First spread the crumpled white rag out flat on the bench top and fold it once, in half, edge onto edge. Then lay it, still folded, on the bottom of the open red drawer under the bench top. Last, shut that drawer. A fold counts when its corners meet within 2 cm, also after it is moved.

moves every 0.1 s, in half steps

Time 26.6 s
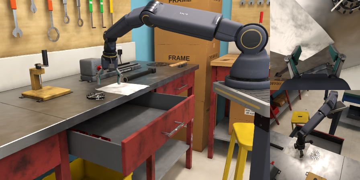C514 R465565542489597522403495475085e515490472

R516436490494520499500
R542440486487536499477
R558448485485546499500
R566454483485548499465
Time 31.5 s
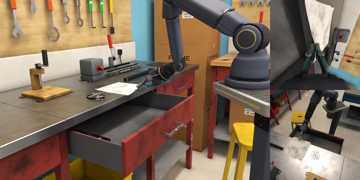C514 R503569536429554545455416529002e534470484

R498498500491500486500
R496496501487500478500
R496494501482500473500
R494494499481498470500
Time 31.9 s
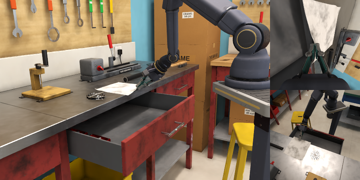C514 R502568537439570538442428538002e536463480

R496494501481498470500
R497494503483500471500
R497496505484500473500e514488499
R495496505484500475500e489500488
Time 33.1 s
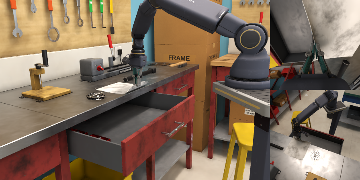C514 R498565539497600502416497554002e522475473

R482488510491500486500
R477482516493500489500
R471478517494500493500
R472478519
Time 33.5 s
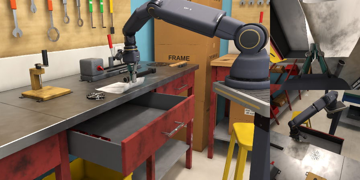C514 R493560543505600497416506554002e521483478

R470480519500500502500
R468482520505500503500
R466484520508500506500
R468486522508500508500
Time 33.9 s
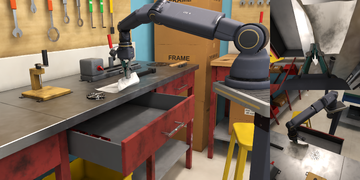C514 R486556547502600501416501554002e522488482

R468486520509500510500
R476490514508500506500
R489496507
hold
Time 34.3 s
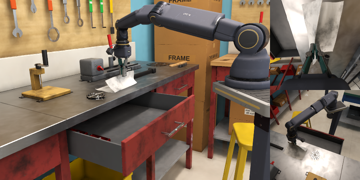C514 R482555550498600505416496554002e523489484

hold
hold
hold
hold
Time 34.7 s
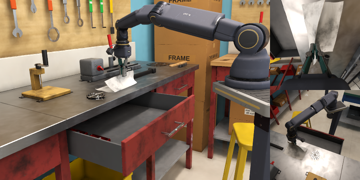C514 R482555550498600505416496554002e523489484

hold
hold
hold
R486500509506500507500
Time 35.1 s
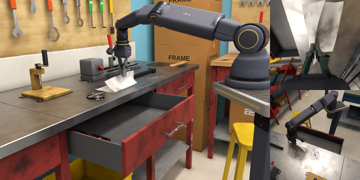C514 R482555550497600506416495554002e523489484

R471500517511500514500
R466502520514500515500
R466506520514500515500
R468512520513500513500
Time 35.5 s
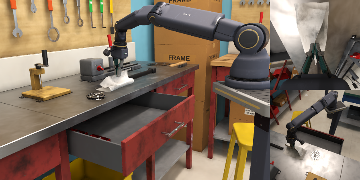C514 R475555554488598514417482553002e522490483

R472518519511500512500
R473522515511500512500
R478524513510500510500
R484524510508500506500
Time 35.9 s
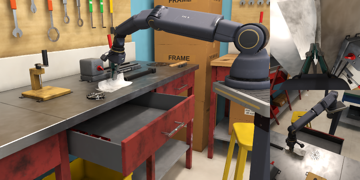C514 R469561558479595523419470551002e521493483

R489526507503500505500
R491526506503500503500
R493524504503500503516
R497514503
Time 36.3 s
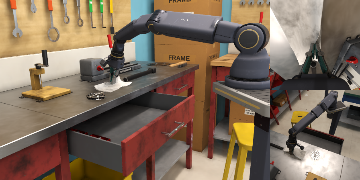C514 R467566559477594525420467550002e521496484

hold
R500502500
hold
hold
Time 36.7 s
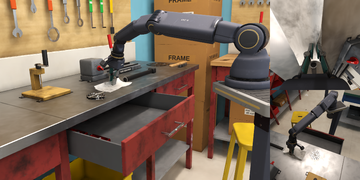C514 R467566559477594525420467550010e520497484

hold
hold
R498498500502500500504
R486494509507500505500
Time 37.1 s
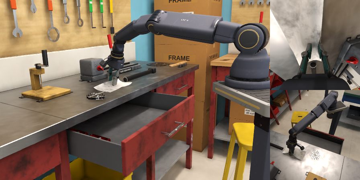C514 R467566559476594526420466550022e520497483

R476484514510500510507
R489460507
R507436494496504501511
R530430479484520493500
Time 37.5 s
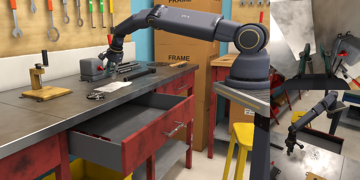C514 R466556559474593528423463552035e520492482

R545434465475534487512
R550442460470542486500
R548452460470544486506
R538464467477534489500
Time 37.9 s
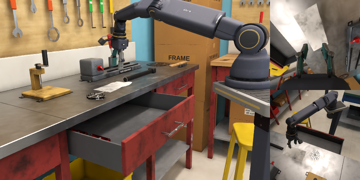C514 R476543551489599513441483579046e522484480

R528476477484524493500
R516490488491512496500
hold
hold
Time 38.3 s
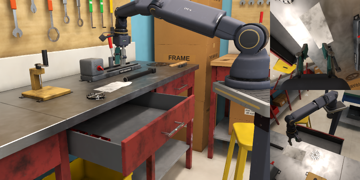C514 R479541549492599509447489584046e522483480

R494512499497508503500
R485524497492518508500
R479536497489526513500
R473542498487532515500
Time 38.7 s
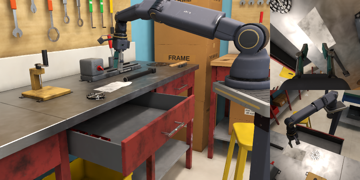C514 R475547548486599504461491592046e523486483

R469548497486534518500
R469548497486536518500
R472546496487532515500
R477544497489526513500
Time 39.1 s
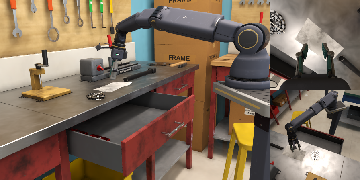C514 R469558547475597499486498599046e523493486

R485542499492516510500
R492542500497508505500
R498538500
R500532500500500502500
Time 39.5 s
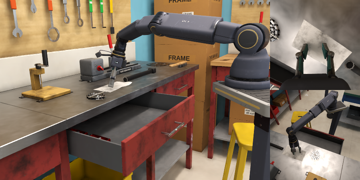C514 R467566547471596498492500600046e523498487

R504518499499490504500
R507506496497478507500
R513502493496468509500
R517502492496460511500e521496522
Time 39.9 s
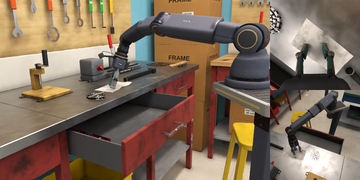C514 R469568547466594490474501597046e524498489

R516504490501456504500e519504520
R516504488505456495500
R513504487511460485500
R512504489518464479500
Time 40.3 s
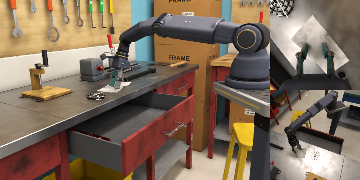C514 R472568544475596487445497584046e526499491

R510504490523468474500
R510504490526470469500
R508502490526470469500
R508502490522470472500
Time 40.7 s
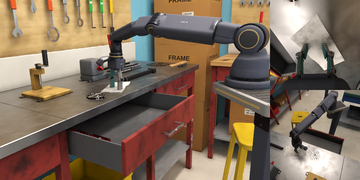C514 R473568542496600500429497570046e520499483

R510502490519464477500
R512502489513460485500
R514502491503458493500
R517504492492456500500
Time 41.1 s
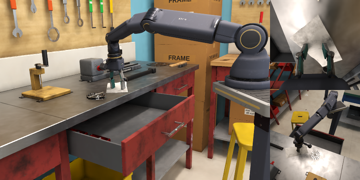C514 R476568540505599509410501543046e516495476

R516504490486456503500
R518504490487456505500
R518504490488454503500
R518504490492454502500
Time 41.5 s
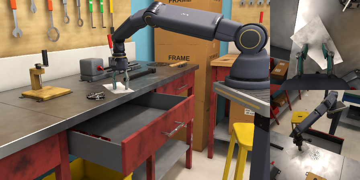C514 R480568538500600501400500509046e517490477

R516504488496456501500
R516504488498458498500
R512502491500466498500
R509500494500478500500
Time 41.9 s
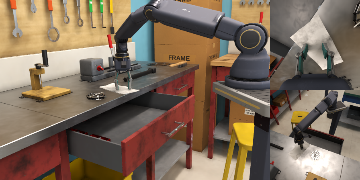C514 R483568536500600500402500482046e518486476

R503482497500488500500
R502460498500498500497
R503442497500516500500
R509436496500530500500
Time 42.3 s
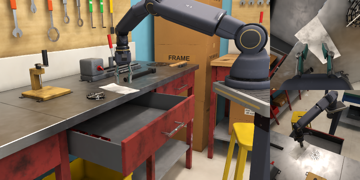C514 R484559535500600501401500487046e519480474

R511446493500538500500
R512458491498544498500
R512464491498544498500e508476490
R513466493500544500497
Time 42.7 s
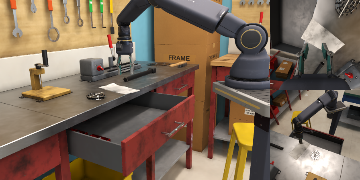C514 R486549534500600500402500519042e521474470

R513466493500544500500
R513466493500544500500
R513468493500542500500
R511470493500538500500
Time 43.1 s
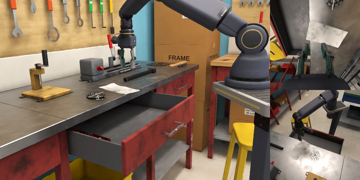C514 R489542532500600500414499551040e521469467

R507478494500528498500
R505484497500518498497
R502492498500510500497
hold
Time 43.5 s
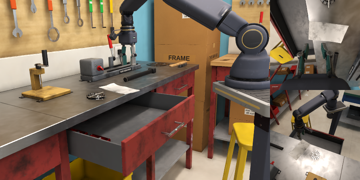C514 R490539531500600500421500561040e522468465

R500500500
hold
hold
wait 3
Re493508495
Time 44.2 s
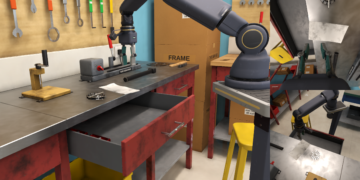C514 R490539531500600500421500561037e522468465

Re486516491
R503504495500504502500
R515516484504514509500
R528528471508524517500e520448461
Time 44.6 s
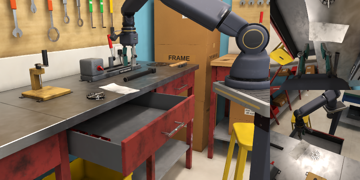C514 R491540530499600501422498563037e520467461

R537540457512532524500e544424457
R540550450519530530500e562416465
R531554456531514536500e567426480
R523548468534502531500
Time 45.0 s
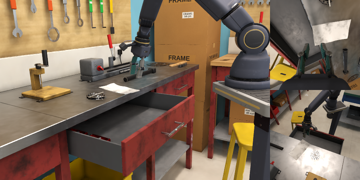C514 R498551520475595519441469574037e532450454

R519530485524498517500
R509514496516496509500
R502508498512496508500e534490533
R505512493510496506500e520496524
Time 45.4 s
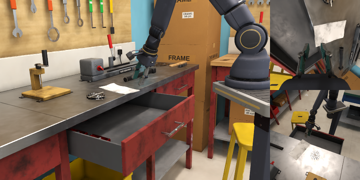C514 R501555517465588532443453567037e543445461

R508516490509494504500e491506496
R505514495512494506500e465512473
R500510498512496508500
R500512498515496511500
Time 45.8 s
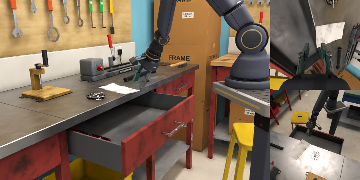C514 R502558516460584537443445561037e537447457

R496524499523494521500e432548471
R493534504535494529500e424570493
R491532512535498529500e436578515
R488528517529500526500e455572535
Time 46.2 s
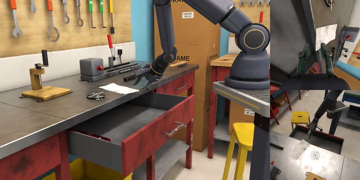C514 R501564516446568550451426547037e522461455

R482524521521500520500e477554542
R478518521511500512500e493532541
R478514519503500505500e506514536
R480510519e511504530
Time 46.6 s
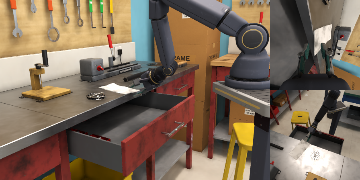C514 R496569521439553558462415537037e520469464

R487504513e508500519
Re504498507
hold
R500500498
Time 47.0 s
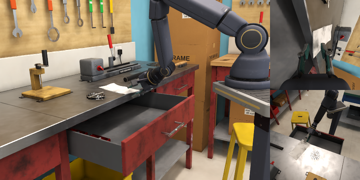C514 R494570523439553558462415537037e521469466

R500500500500500500482
R498496500
R497494503500500500463
hold
R500498500
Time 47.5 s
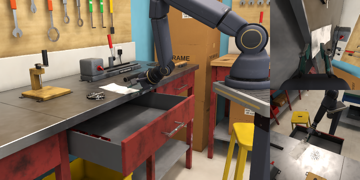C514 R494569523439553558462415537029e521469466

hold
hold
hold
hold
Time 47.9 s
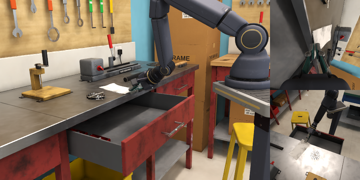C514 R494569523439554558461416537005e522468466

hold
hold
Re518494527
Re541486552
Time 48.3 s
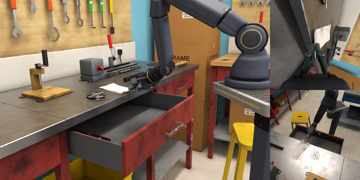C514 R494569523438553558462415536003e523467468

Re549486561
Re553490562
Re555496561
Re555502559
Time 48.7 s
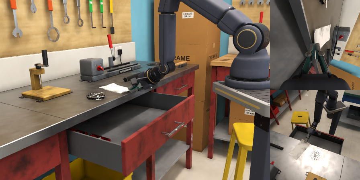C514 R494569523438553559462415536003e535465481

Re556506557
Re558512556
Re560516554
Re560522554
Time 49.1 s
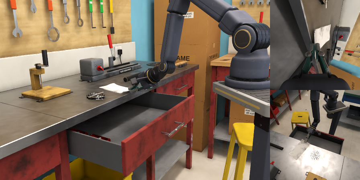C514 R494568523438553559462415536003e548466493

Re561528552
Re563532549
R500490502494500493500e548502522
R498470502489500486500e526454480
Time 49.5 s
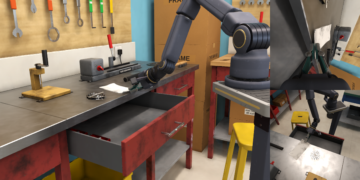C514 R494568523440555558460416538003e560470501

R500450502484502485500e512426452
R504442499484504483500e506418435
R511434495486510485500
R521426495490518490500
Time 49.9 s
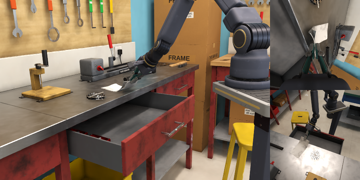C514 R495555523449568553453427549003e562452487

R530422495490524492500
R536424498492528492500
R543430500495538495500
R550440505495548497500e504466421
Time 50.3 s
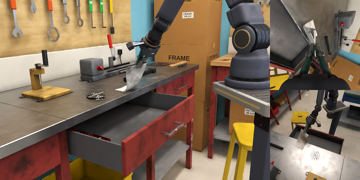C514 R503538522464573558462432563003e562438464

R553454508498552498500
R554468512500552498500
R551484517500554498500
R548498520500554498500
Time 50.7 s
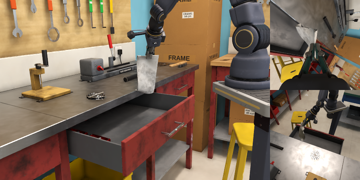C514 R513530524486574566486433573003e563435457

R541514527500552498500
R533526536500552498500
R527540539500554500500
R524550542500552500500
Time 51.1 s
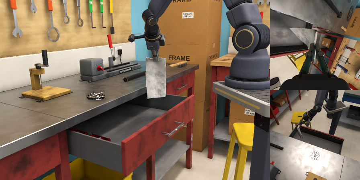C514 R522536532517575564519434572003e556440465

R519564537502544500500
R514578525502536500500
R507572513500524500500
R501554504500512502500
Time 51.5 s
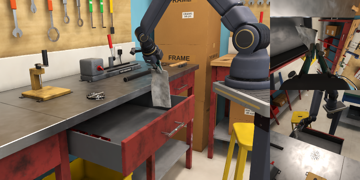C514 R525551538535574557538433564003e545453477

R500530500500506502500
R500510500
R500502500
hold
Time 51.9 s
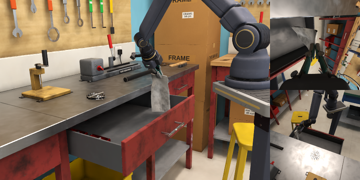C514 R525555538536574556540433563003e543455478

hold
hold
hold
hold
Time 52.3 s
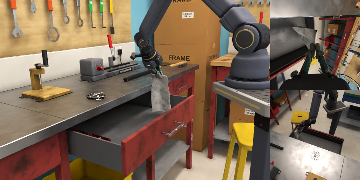C514 R525555538536574556540433563003e543455478

hold
hold
hold
hold
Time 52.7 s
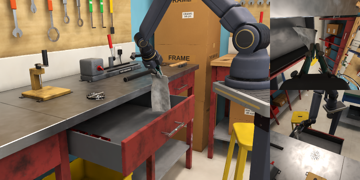C514 R525555538536574556540433563003e543455478

hold
hold
hold
hold
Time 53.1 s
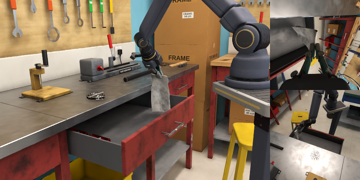C514 R525555538536574556540433563003e543455478

hold
hold
hold
hold
